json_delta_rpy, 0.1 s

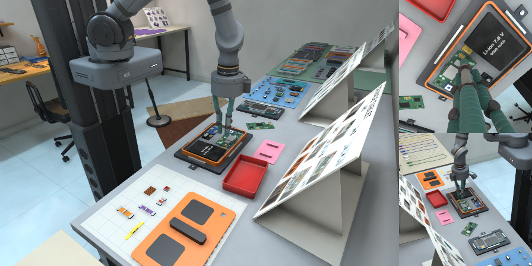R 483 81 74, -1 -1 -100, -15 -99 1, 18. Base. Camera 800 -538 488, -48 71 -52, 83 55 -2

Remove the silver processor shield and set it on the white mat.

{"arm": {"position": {"x": 0.6, "y": 8.8, "z": -6.0}, "rotation": {"roll": 0.4, "pitch": -0.3, "yaw": 1.5}}}
